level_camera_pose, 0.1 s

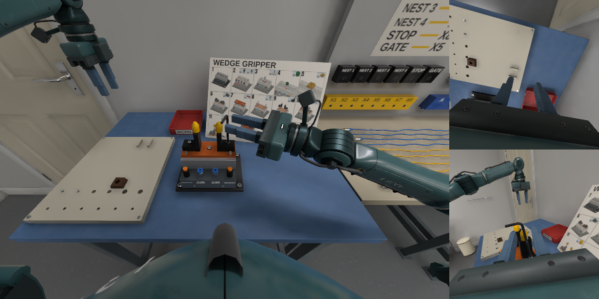R 21 197 301, -91 0 42, 41 -9 91, 30. L -359 177 469, 0 100 0, 0 0 100, 43. Base. Head 0 43. Camera 1245, 0 68 73, 100 0 0
R505549325409500542541491591030 L410544367500600500500500600043 B500500500 E500500

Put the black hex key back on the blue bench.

R504549326409500542542490590030
